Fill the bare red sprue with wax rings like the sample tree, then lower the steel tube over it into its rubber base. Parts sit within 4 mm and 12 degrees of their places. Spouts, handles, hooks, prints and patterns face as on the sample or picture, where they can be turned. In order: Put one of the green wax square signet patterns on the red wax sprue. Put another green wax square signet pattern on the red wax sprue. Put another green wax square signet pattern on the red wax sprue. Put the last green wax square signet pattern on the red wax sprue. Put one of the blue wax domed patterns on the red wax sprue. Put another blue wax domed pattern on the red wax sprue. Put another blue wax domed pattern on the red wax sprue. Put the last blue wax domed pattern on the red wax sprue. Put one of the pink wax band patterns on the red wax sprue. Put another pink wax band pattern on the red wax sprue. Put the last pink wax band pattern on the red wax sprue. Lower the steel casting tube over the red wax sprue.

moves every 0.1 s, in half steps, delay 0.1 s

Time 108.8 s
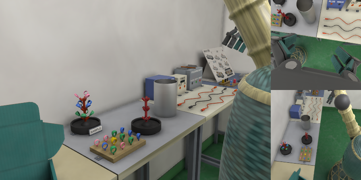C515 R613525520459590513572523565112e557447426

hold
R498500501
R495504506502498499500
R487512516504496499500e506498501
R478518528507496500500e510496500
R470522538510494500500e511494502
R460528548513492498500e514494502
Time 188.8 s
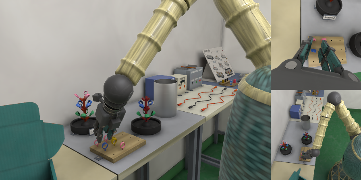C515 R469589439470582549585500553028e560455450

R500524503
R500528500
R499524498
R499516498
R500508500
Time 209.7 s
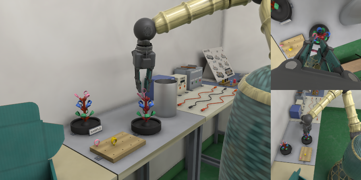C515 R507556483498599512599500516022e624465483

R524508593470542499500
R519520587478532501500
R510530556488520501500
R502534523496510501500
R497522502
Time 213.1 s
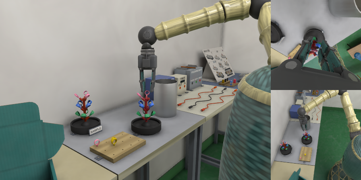C515 R512563503499599488598499481028e629478494

R440464449515486497500
R429486430520478498500
R427500421526472499500
R430510422529470499500
R433518422528468502500
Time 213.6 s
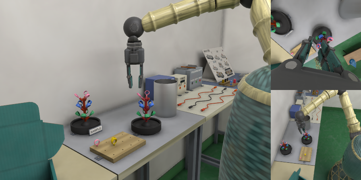C515 R499555491501600501600499494028e612466484

R431526424528468505500
R434534424529468506500
R437538425530468508500
R438544426530466511500
R442548428528466512500
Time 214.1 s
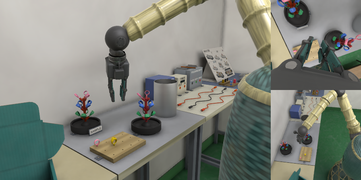C515 R478563468493595531596499526028e589456468

R444556432526466513500e422484435
R447562435525470514500e419490434
R454570442518476512500e415500438
R462570453511484509500
R478560472505492507500
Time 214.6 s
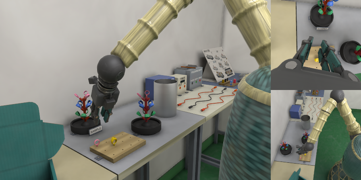C515 R463579450472583547585499552028e566452450

R489540488
R498516497
R500504500500500500500
hold
hold
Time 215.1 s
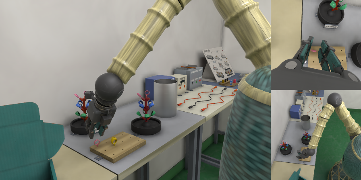C515 R460588446468582548583500555028e557454446

hold
R501510502500498500500
R501522502
R501528502
R500526500
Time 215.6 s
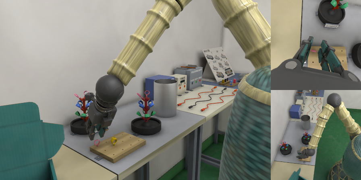C515 R460591446468582548583500556028e555455446

R500520500
R500514500
hold
hold
R502498499500500500492
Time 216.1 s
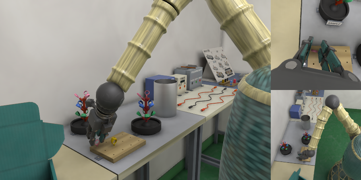C515 R460596446468582548583500556028e552457446

hold
R500500500
hold
hold
R500500500500500500497
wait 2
R500486500
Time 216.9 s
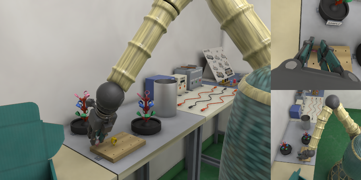C515 R460596446468582548583500556022e552457446

R502470499500498500500
R513448501499490498500
R525434504496478498500e586470525
R537436508494460495500e609472540
R540448508491444491500e621494574
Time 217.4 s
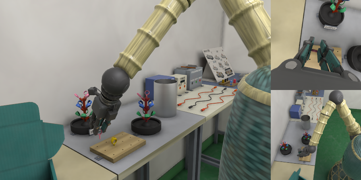C515 R464584447463583542575500566022e564453449

R536462509490438490500
R530472511492440489500
R527478508495442489500
R525478504496440488500
R527478508498438487500
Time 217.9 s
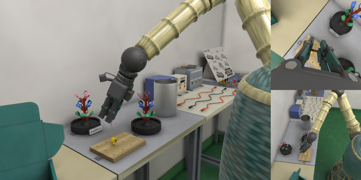C515 R473574449457589514528499596022e593459474

R530480508498438487500
R532480507500436486500
R535478507501430484500
R539480510505424482500
R542480512507420483500
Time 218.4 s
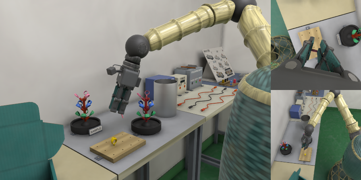C515 R483568451468594490467499594022e608480497

R547478511511418485500
R548478513512418486500e510516510
R550480516514418488500e510506503
R550482516515418490500
R553484519517420493500
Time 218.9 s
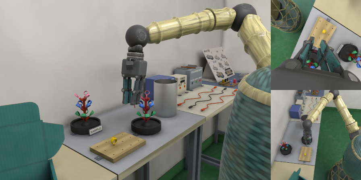C515 R496562455491598485410498544022e613490504

R553486524519420496500
R554486528520418498500
R554488531519418499500
R554492535517420503500
R556492541517422507500
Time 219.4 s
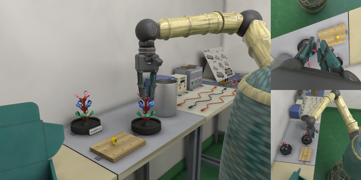C515 R511558463498600499405498469022e622496508

R557498550516430508500
R554506560512440506500
R535518553508460504500
R514526537504482502500
R500520517502494499500
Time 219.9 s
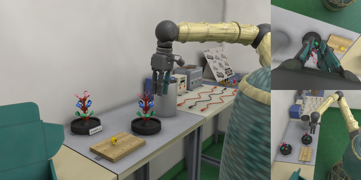C515 R524560477490599506433498425022e642510511

hold
hold
hold
hold
R494500502
R490498507502502499500
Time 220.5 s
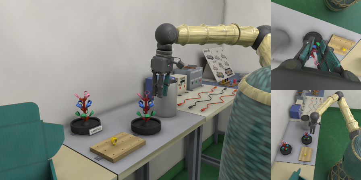C515 R523562478490599507434499424022e643512512

R487500509500502497500
R487504506
R491506504
R493506505500502500500
R493508505
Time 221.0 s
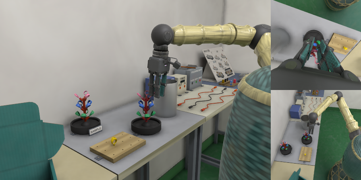C515 R521563480492599507434500425022e640511512

R492510506
R492510506
R493510505
R495510503
hold
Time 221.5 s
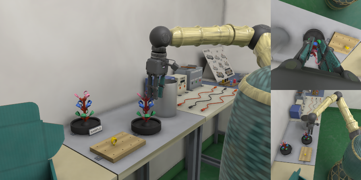C515 R519565482492599507433499426022e638511513

hold
hold
R498502501500500500507
hold
hold
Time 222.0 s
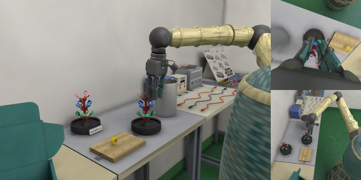C515 R519566482492599507433499426028e638512513

R500500500
R505494494
R515484487
R519478482
R514482485
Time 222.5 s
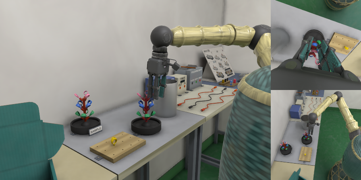C515 R521564481492599507433499426028e640512512

R507488493
hold
hold
R499500498500500500472
hold
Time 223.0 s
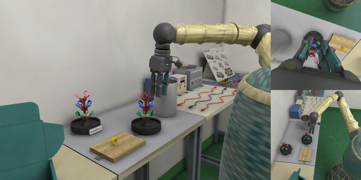C515 R522562479492599507433499426028e641511512

hold
hold
hold
R497504502
R493508505
R493510505
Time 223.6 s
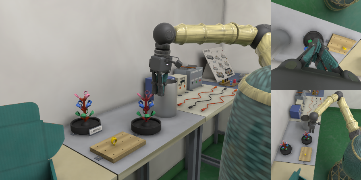C515 R522562479491599507433499426000e641511512

R495512503
R495510503
hold
hold
hold
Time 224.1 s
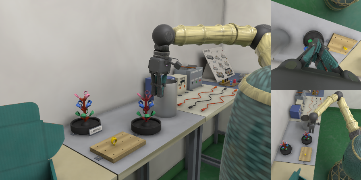C515 R521563480491599507433499426000e641511512

R502494496500500500534
R506478491500506500500
R498460484499528498500
R488450479500550497500
R473456482500568497500
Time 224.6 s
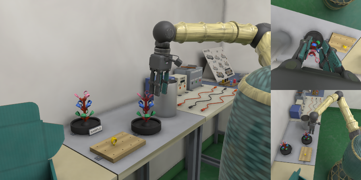C515 R522559478492599507427499432040e640508511

R463468489500576500500
R456476497500580500500e446448482
R450480499500580500500e438452482
R445488502500580500500
R446494506500580500500
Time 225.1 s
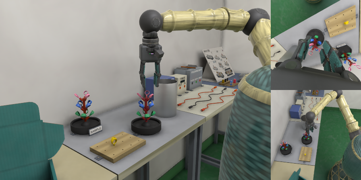C515 R512550476499599510400500496040e627493506

R448498510500580500500
R448504512500580500500
R452512515500578500500
R455518517500580500500
R463528521500578500500
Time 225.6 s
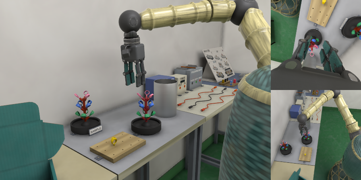C515 R497550479507599508425501566040e610483499

R473536521501570502500
R491538519503546500500
R509532513500524500500
R511518505
R503506500501502502500
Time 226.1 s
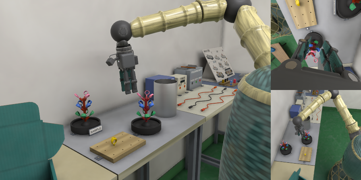C515 R492559484511599503468500595040e604481498

R499500498
hold
hold
hold
R500498500
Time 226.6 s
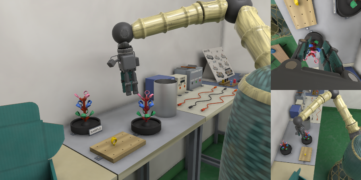C515 R493560484510599503469500595040e604481498

hold
hold
hold
R501502502500500500460
R502504503
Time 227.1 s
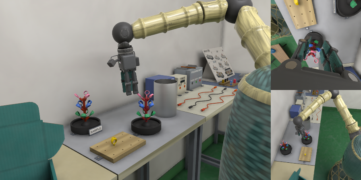C515 R493560484510599504469500595040e604481498

R503506505
R505506504
R506508501
R508508501
R508510501
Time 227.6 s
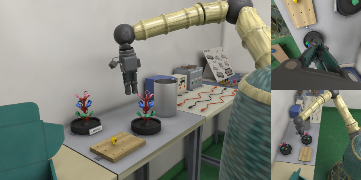C515 R494562485510599503469500595000e606482499

R507510500
R506512501
R506510501
hold
hold
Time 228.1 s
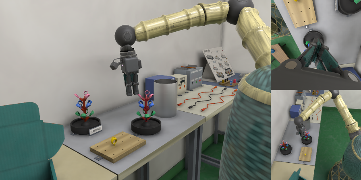C515 R495563485510599504469499595000e607483499

hold
R496494498499500498528
R493482500500502500500
R504464517500506503500
R525450536499512506500
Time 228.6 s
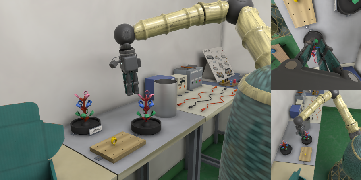C515 R495561486510599503470500595029e606482499

R546454555496526512500
R559466566497540520500
R564476570499548523500
R566480569502552523500
R564484567505554524500
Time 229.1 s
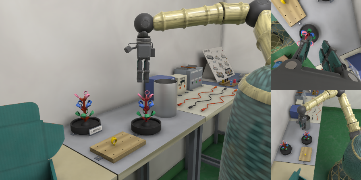C515 R509551502494600501503499600034e629486500

R564486567506554523500
R566488569508554521500e599550498
R566492569511554522500e591580511
R566494569514554520500e583600520
R567498570517556517500e570602519
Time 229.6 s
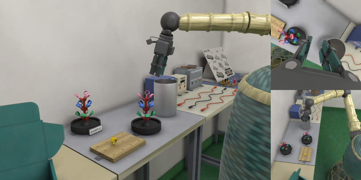C515 R527548521476596516552499585034e658500501

R567500570519554516500e561590511
R566502569519552513500e553582506
R567510568517542510500e542578504
R562522564513530505500e539568500
R544530545508518501500
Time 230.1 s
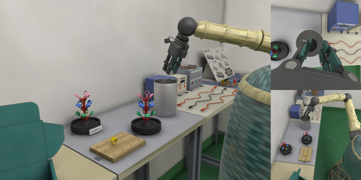C515 R546549540476588541584498553034e674526504

R523530523
R507518507502502499500
R499504498
hold
hold
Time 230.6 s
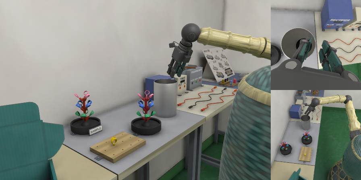C515 R550554545478587544587498548034e679533504

R498514501
R497530500
R497542500
R499546498
R499538498
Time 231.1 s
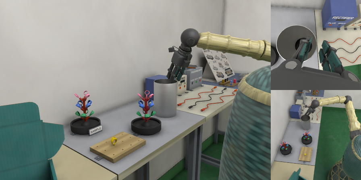C515 R550561546478587544588497548034e679535504

R499522498
R500510497
hold
hold
R499498498500500500466
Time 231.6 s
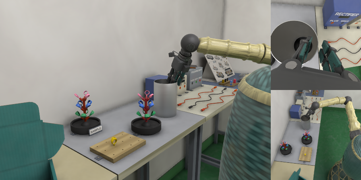C515 R550566545478587545587497548034e680538504

hold
hold
hold
hold
hold
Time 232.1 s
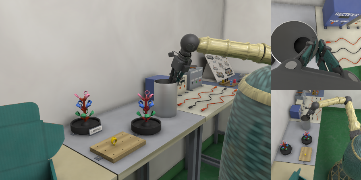C515 R550566545478587545587497548010e680538504

R500484500
R500466500
R498438497
R496414491
R494400487501498504500
R492400486502496503500
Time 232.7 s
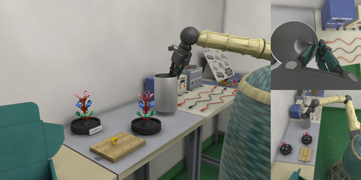C515 R550556546479587544587496549010e678532504

R489402481501494502500
R483404473501494502500e480468502
R477410465501496502500e475472506
R473420458501496502500
R468424447501494502500
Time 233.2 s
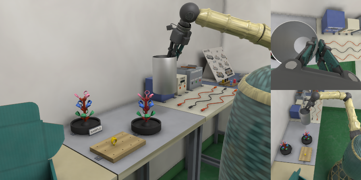C515 R547531540478587544585495553010e672521504

R462430436502494503500
R458442430501494504500
R454454427500494503500
R453462426500494500500
R452470421500494500500
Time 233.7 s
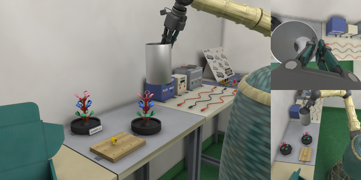C515 R536515523476587544581494558010e663506502

R451480417500494503500
R453490420500496503500
R458504430e464472498
R463512440498498501500e468480500
R474520460
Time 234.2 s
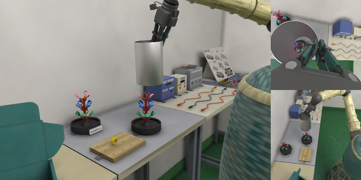C515 R523512503475586544579492561010e652493499

R489518478
R498510490
hold
hold
R500494497498500504500
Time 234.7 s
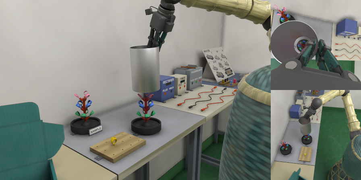C515 R519517497475587543578492561010e648491499

hold
R500498497498500504500
R500510497498500504500
R500526497
R500544497497500502500
